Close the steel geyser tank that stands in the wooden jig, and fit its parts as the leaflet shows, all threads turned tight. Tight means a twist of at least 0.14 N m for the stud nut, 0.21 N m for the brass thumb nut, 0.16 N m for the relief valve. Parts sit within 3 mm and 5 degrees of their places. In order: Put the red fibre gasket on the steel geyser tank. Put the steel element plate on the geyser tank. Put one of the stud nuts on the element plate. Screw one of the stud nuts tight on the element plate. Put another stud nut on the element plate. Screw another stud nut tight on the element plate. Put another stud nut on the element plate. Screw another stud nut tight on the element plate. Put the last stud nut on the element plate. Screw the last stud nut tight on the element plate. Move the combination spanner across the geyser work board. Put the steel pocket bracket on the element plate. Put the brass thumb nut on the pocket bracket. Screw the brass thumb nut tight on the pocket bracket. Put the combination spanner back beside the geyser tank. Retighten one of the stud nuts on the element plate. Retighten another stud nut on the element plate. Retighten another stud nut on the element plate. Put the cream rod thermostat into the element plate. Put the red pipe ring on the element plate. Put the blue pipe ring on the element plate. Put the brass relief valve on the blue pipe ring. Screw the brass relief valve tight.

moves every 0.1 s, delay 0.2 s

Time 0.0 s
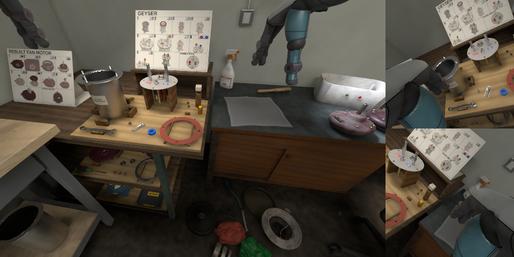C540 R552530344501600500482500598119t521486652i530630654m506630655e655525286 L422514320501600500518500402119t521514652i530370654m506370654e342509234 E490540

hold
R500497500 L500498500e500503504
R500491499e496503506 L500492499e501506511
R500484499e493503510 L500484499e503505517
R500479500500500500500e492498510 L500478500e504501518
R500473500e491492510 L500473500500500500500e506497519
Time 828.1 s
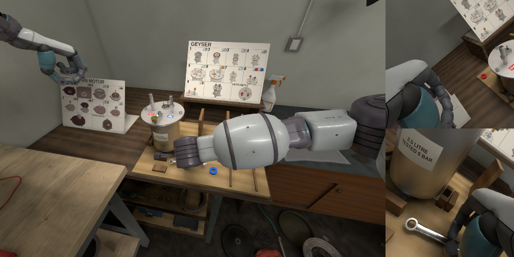C540 R497635351500600504513496599000t524542634i528569634m509554585e603547309 L398552371500600500463500407000t524451633i529435635m509446585e332534256 E511540

Rt501506497i501496499m500501497
Rm500501498
R500499498i500497499m500501498
R495497491501500501500e498498501
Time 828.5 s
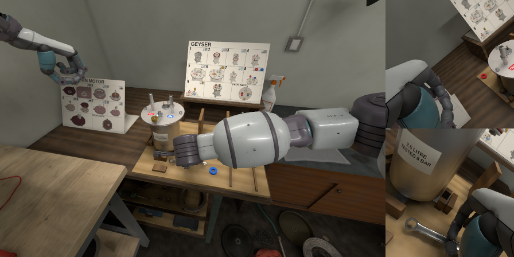C540 R496634351500600504513496599000t524542634i528568634m509555580e603547309 L398552371500600500463500407000t524451633i529435635m509446585e332534256 E511540

R490494483503502503500e496500502
R485493478504503504500e493506503
R481494478504503504500e488509505
R475496484504505503500e476509510
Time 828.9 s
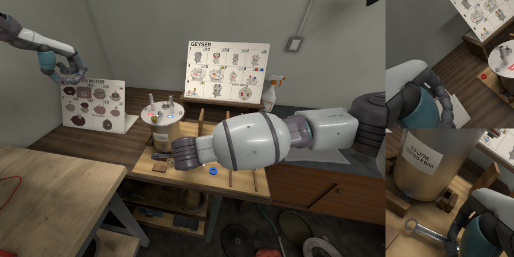C540 R494633347498600506514494599000t524542634i528568634m509556579e602547309 L398552371500600500463500407000t524451633i529435635m509446585e332534256 E511540

R470498492503508501500e465511514
R468500499503509500500e458511515
R467501503503508499500e457509514
R469501504503507499500e459509511
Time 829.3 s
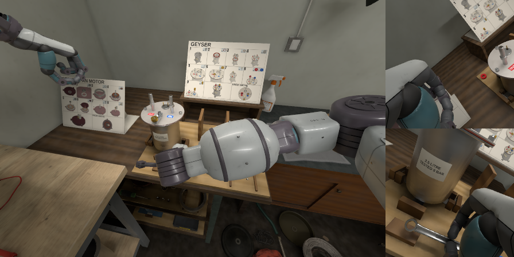C540 R484631341494599512522490597000t524542634i528568634m509556579e593551313 L398552371500600500463500407000t524451633i529435635m509446585e331534256 E511540

R472501504503507500500e463510508
R479506503503506500500e471511505
R486509502502504500500e479510503
R493507501
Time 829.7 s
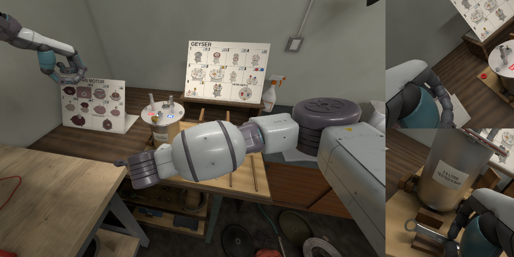C540 R470632343496598517534485593000t524542634i528568634m509556579e573557318 L398552371500600500463500407000t524451633i529435635m509446585e332534256 E511540

hold
R500500500501500500500
hold
Rt501507496i500498500
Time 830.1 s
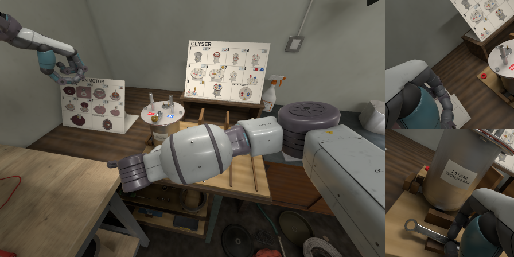C540 R468634343497598518536484592000t524542634i528568634m509556579e570558318 L398551371500600500463500407000t524451633i529435635m509446585e332534256 E511540

hold
R500501500
R500502500
R500503500
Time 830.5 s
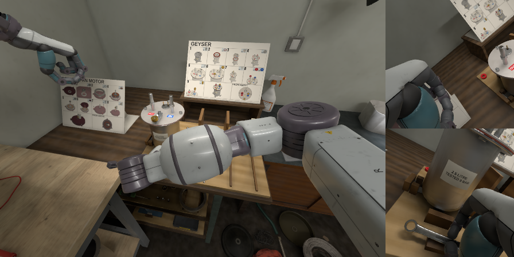C540 R467634343497598519536483592000t524543634i527568635m509556579e570558318 L398552371500600500463500407000t524451633i529435635m509446585e332534256 E511540

R500504500
R500504500
R500503500
R500503500
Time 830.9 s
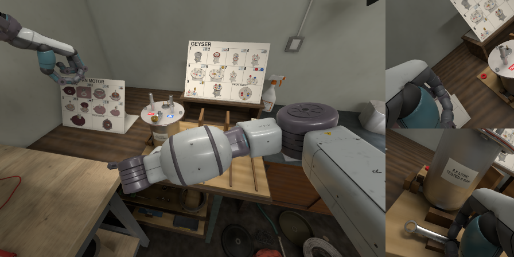C540 R467635343497598519536483592000t524543634i527569636m509556579e570559318 L398551371500600500463500407000t524451633i529435635m509446585e332534256 E511540

R500503500499500500500
R500500500500500500500
hold
R500499500500500500500
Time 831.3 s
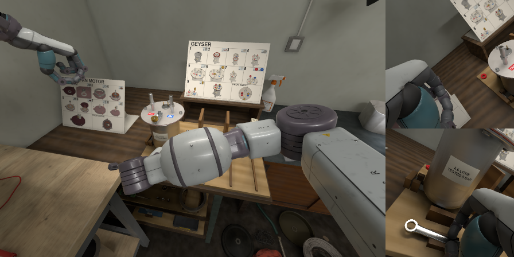C540 R467636343497598518537484592000t524543634i527570636m509556579e570560318 L398551371500600500463500407000t524451633i529435635m509446585e332534256 E511540

hold
hold
hold
hold
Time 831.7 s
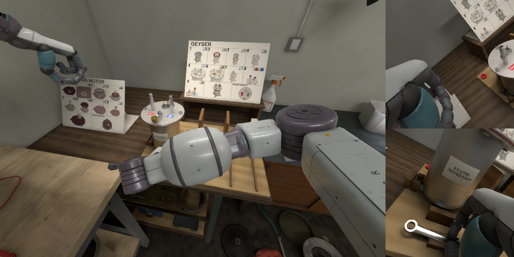C540 R467636343497598519537484592000t523543634i527570636m509556579e570560318 L397551371500600500463500407000t524451633i529435635m509446585e332534256 E511540

R500501500
hold
R500502500
R500500500
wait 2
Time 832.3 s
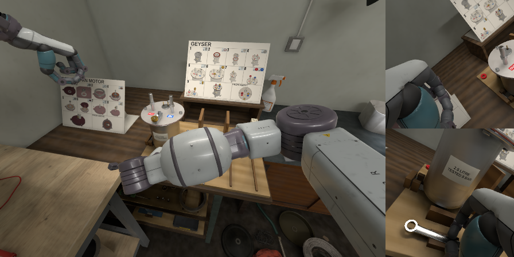C540 R467636343497598519537484592000t523543633i527570636m509556579e570560318 L397551371500600500463500407000t524451633i529435635m509446585e332534256 E511540

hold
hold
hold
Rt502503498i501497498
Rt500501500i500499500
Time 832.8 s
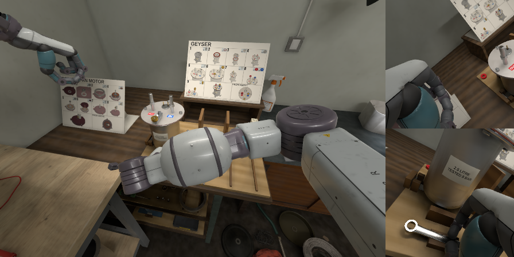C540 R467636343497598519537484592000t523543633i527570636m509556579e570560318 L398551371500600500463500407000t524451633i529435635m509446585e332534256 E511540

Rt500499500i500501500
hold
Rt500499500i500502500
Rt500498500
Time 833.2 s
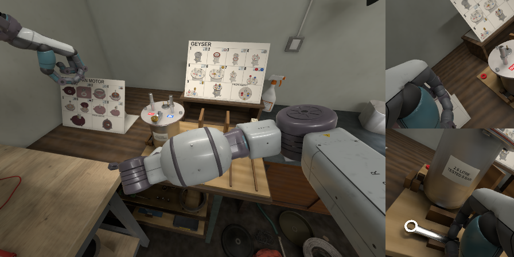C540 R467636343497598519537484592000t524543634i527571636m509556579e570560318 L398551371500600500463500407000t524451633i529435635m509446585e332534256 E511540

Rt500495500i499504500
Rt500495500i499506499m500499506
Rm500498509
Rt501498500m500498509
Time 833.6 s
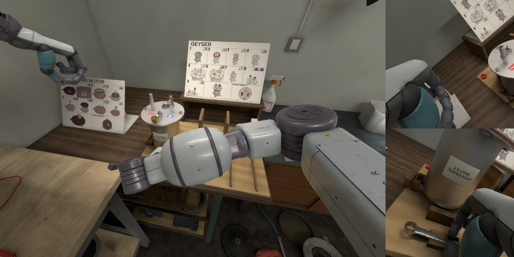C540 R467636343497598519537484592006t523539633i526575636m509555580e570560318 L398551371500600500463500407000t524451633i529435635m509446585e332534256 E511540

Rm500500507
Rt501500500m500501505
Rt500502500
hold
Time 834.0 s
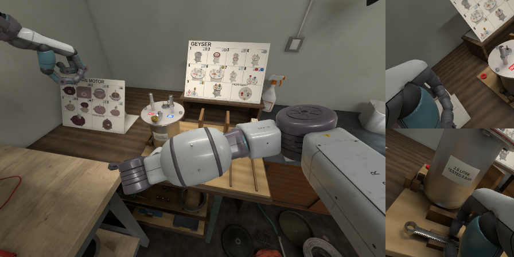C540 R467636343497598519537484592009t524537633i526578635m509554591e570560318 L398551371500600500463500407000t524451633i529435635m509446585e332534256 E511540

hold
R500488501t500498500i500502500m499500501
R501474501
R501461500e505479502
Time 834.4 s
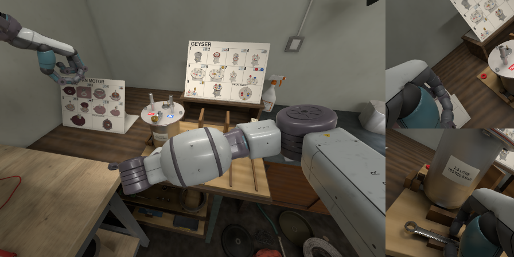C540 R467635343497598519537484592008t524538633i526578635m509555592e570559318 L398552371500600500463500407000t524451633i529435635m509446585e332534256 E511540

R501454499e504474502
R502448500499500500500e506469502
R505447500498499500500e510470500
R508447500498496499500e515467498
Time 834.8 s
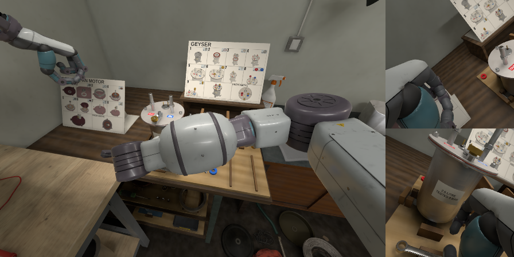C540 R468619343497598519537484592011t524536633i526580635m508554593e572553319 L398552371500600500463500407000t524451633i529435635m509446585e332534256 E511540

R512447502497494498500e519465496
R515448505496493498500e524468494
R517450511496492498500e528468491
R518454519496491498500
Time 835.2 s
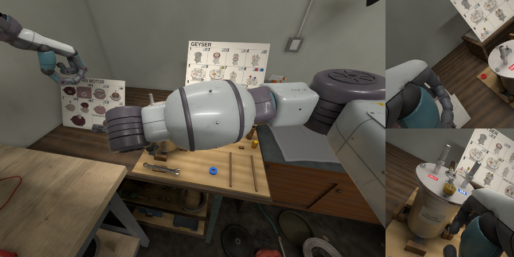C540 R473593344497599514529487595011t524536633i526580635m508554593e581535317 L398552371500600500463500407000t524451633i529435635m509446585e332534256 E511540

R519457527496491498500
R519463533495492499500
R519464538496492499500e521484490
R519469542496491499500e517485491
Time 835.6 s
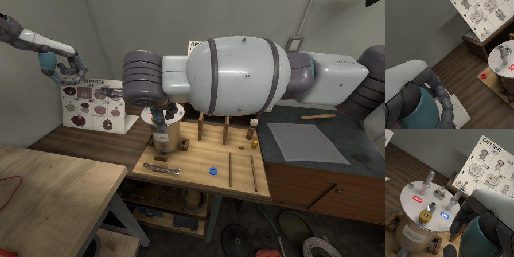C540 R479578352499600509518492598011t524536633i526580635m508554593e589528314 L398552371500600500463500407000t524451633i529435635m509446585e332534256 E511540

R518476543496490499500e514492493
R517492540496491500500e510503496
R515511534497493500500e508510498
R511526524
